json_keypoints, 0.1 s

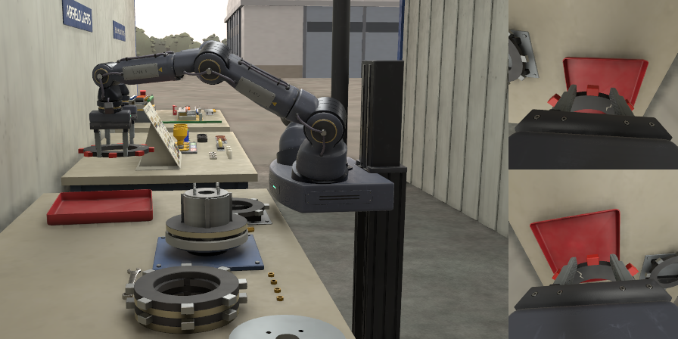R 651 -165 1023, 0 9 -100, -100 0 0, 62. L 651 40 1024, -1 -8 -100, 100 0 -1, 63. Base. Camera 438 1804 1289, -11 -98 -18, -99 11 0
{"right": {"points": [651.3, -176.3, 1142.6, 691.9, -164.9, 1022.9, 609.7, -165.1, 1023.2]}, "left": {"points": [651.9, 50.4, 1143.5, 692.5, 40.3, 1023.7, 609.9, 40.2, 1024.2]}, "base": [0.0, 0.0, 0.000]}

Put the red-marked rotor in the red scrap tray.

{"right": {"points": [650.0, -167.3, 1144.4, 690.6, -152.0, 1025.3, 608.5, -152.6, 1025.5]}, "left": {"points": [650.6, 45.0, 1145.3, 691.4, 30.9, 1026.0, 609.0, 30.4, 1026.4]}, "base": [1.2, -6.4, 0.000]}
